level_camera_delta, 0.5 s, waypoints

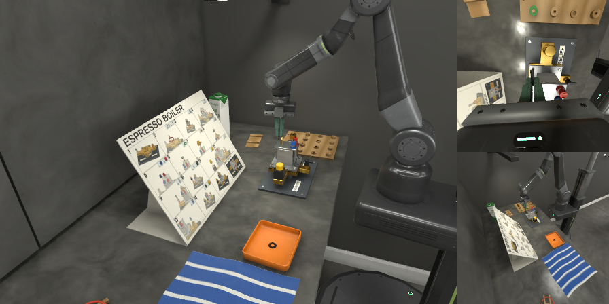R 176 502 1108, 0 100 -1, 96 0 -28, 4. Base. Camera 664, -2 46 89, 100 4 0

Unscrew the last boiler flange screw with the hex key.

R501502499500612501496 B500500500
